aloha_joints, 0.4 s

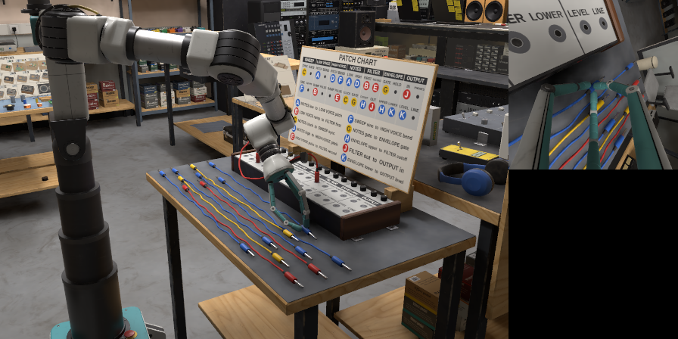R joints 85 36 -122 86 -124 86 20, 538 -377 22, 15 -66 -73, -76 -55 35, 9, tips 0 -12 199, 6 3 198, -11 8 199. Torso joints 449. Base. Camera -19 -1447 607, 34 88 -34, 93 -37 -2
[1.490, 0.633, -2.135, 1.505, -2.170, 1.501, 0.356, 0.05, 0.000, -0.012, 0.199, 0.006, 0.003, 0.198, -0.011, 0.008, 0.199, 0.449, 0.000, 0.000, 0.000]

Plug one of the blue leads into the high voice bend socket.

[1.639, 0.728, -2.079, 1.662, -2.030, 1.531, 0.304, 0.00, 0.000, -0.009, 0.198, 0.006, 0.004, 0.198, -0.007, 0.003, 0.197, 0.450, 0.000, 0.000, 0.000]
